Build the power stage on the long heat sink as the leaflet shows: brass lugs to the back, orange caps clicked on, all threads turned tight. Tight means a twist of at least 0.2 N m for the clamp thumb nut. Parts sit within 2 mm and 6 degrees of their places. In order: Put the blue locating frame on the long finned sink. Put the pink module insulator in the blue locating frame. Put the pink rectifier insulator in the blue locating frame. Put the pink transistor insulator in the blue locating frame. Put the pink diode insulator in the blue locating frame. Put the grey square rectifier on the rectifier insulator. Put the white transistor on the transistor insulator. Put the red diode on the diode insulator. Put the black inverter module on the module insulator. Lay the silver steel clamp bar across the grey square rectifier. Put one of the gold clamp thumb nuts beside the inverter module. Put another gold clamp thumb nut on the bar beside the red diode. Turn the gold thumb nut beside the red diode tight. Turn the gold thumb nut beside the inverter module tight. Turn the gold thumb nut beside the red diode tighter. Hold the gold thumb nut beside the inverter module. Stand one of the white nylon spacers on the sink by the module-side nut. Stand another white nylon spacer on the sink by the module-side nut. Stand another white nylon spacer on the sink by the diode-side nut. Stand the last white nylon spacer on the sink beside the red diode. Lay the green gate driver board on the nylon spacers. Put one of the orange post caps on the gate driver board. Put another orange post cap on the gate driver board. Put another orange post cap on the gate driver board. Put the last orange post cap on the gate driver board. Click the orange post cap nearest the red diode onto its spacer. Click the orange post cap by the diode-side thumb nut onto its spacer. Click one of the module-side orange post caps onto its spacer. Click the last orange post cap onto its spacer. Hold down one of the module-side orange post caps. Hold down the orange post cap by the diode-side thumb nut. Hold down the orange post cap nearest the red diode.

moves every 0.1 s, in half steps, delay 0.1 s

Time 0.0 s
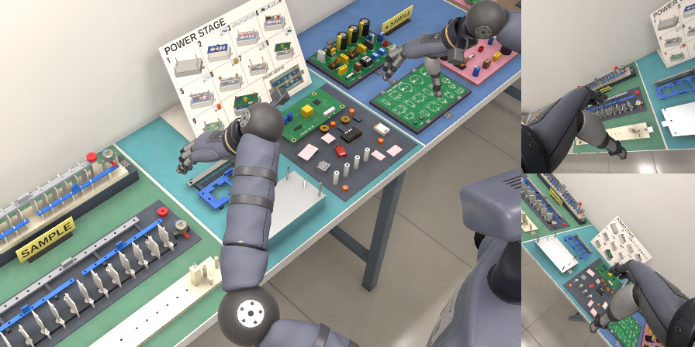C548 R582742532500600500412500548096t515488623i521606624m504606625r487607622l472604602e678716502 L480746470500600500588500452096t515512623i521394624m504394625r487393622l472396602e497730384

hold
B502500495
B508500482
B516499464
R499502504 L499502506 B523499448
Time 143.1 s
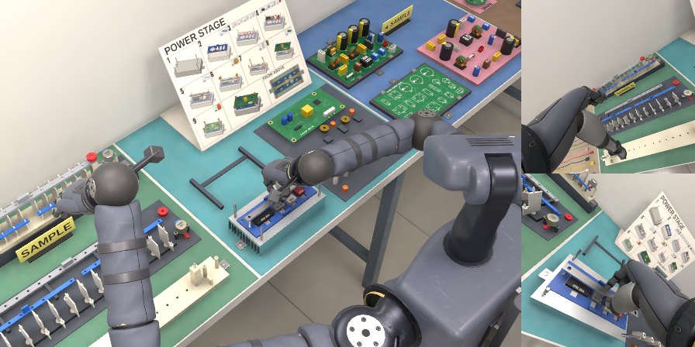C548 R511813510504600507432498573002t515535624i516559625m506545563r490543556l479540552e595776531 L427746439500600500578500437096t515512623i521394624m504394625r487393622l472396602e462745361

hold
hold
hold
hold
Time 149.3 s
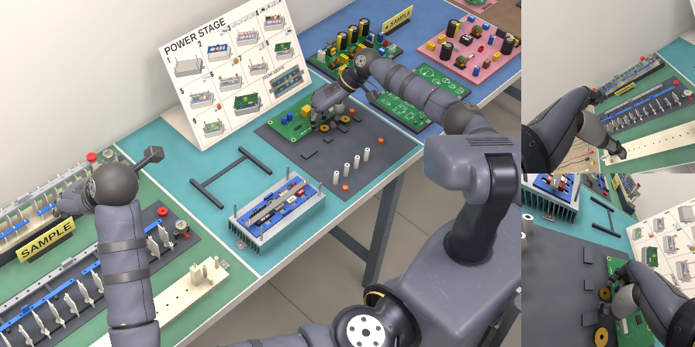C548 R545829587500600500403501476021t515521624i515571626m507543574r490540566l478539560e618775537 L427746439500600500578500437096t515512623i521394624m504394625r487393622l472396602e462745361

hold
hold
hold
Rt500506500i500494500
hold
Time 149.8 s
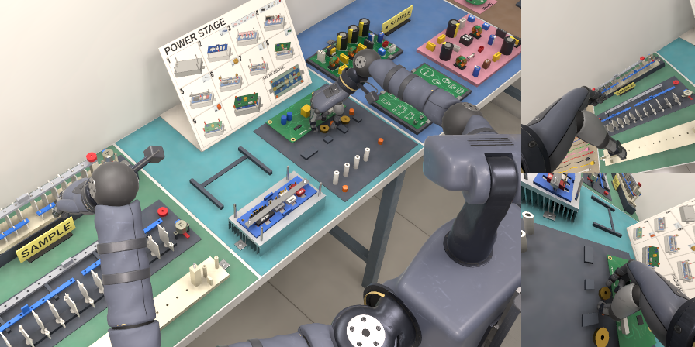C548 R545830587501600500403501476021t515521624i515572626m507543574r490540566l478539560e618776537 L427746439500600500578500437096t515512623i521394624m504394625r487393622l472396602e462745361

Rt500506500i500494500
Rt500505500i500494500
Rt500504500i500494500
Rt500501499i500497499
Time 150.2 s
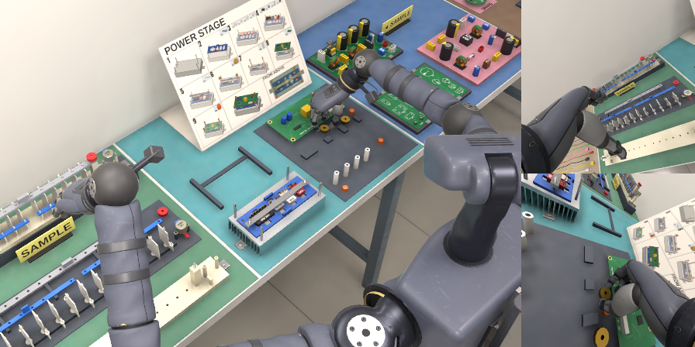C548 R545830587501600500403501476011t515528625i515564626m507543574r490540566l478539560e618776537 L427746439500600500578500437096t515512623i521394624m504394625r487393622l472396602e462745361

Rt500507498i501492497m500500499r500500499l501500499
Rt501514496i502487495m500500497r500500497l501500497
Rt502519495i503483495
Ri503485495m500500497r500500497l501500497
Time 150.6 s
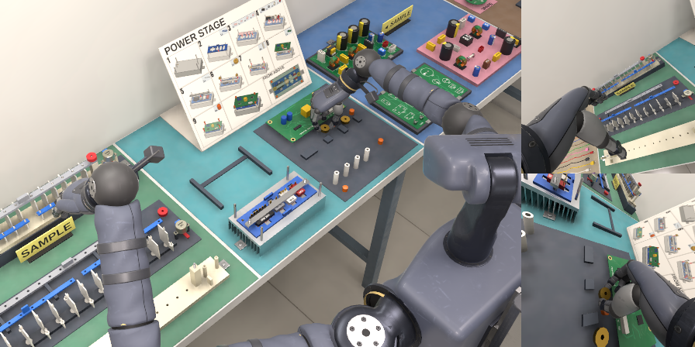C548 R545830587501600500403501476009t515529624i515562625m507543571r490540564l479539557e618776537 L427746439500600500578500437096t515512623i521394624m504394625r487393622l472396602e462745361

R500492498i503484495m500500497r500500497l501500497
R500478498m500500497r500500497
R500458498m500500497r500500497l500500498
R499440494500498502500m500500497r500500497l500500498
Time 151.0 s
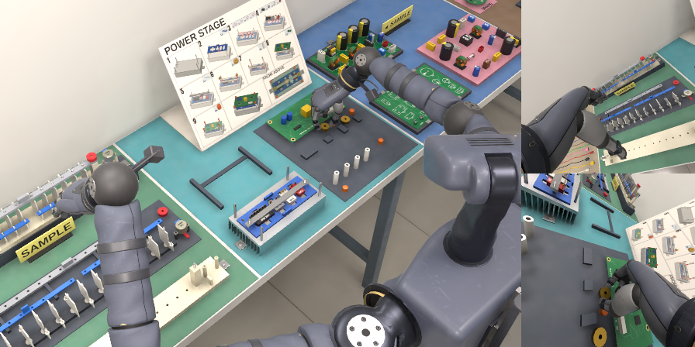C548 R545826587501600500403501476009t515529624i516563626m507543568r491540560l479539554e619774537 L427746439500600500578500437096t515512623i521394624m504394625r487393622l472396602e462745361

R492422485500494502500e513466509
R484410469500488500500t502517495m500500497r500501498l500501498
R471416447500486498500
R462434429498486499500
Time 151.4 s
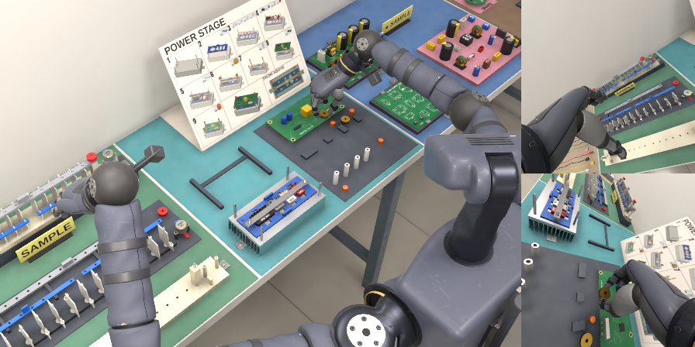C548 R541808580500600501405500469009t515529624i516563626m507543565r491540558l479540552e621768539 L427746439500600500578500437096t515512623i521394624m504394625r487393622l472396602e462745361

R455458414498486500500m500501498r499501499l500501499
R449480407500484500500
R448494404500484500500e489504498
R447498402498484500500m500501500r500502499l500501500e483504498
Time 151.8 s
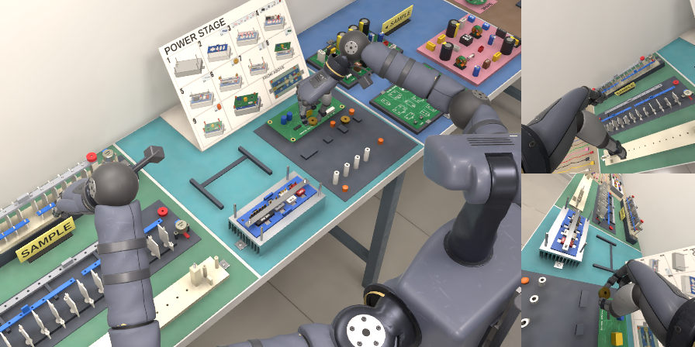C548 R531803561500600501409501459009t515529624i516563626m507544563r490541557l478541551e620768539 L427746439500600500578500437096t515512623i521394624m504394625r487393622l472396602e462745361

R447500402498484500500e476508495
R446500402500486500500e470506495
R448500404500486500500
R447500402498484500500
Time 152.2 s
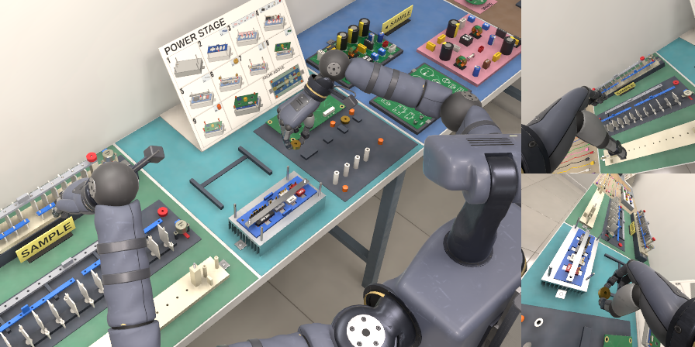C548 R520803540501600501414501449010t515529624i516563626m507545563r490543556l478542551e614769538 L427746439500600500578500437096t515512623i521394624m504394625r487393622l472396602e462745361

R447500402498484500500
R448500404500486500500
R448500404500486502500e447500486
R447500402500484502500
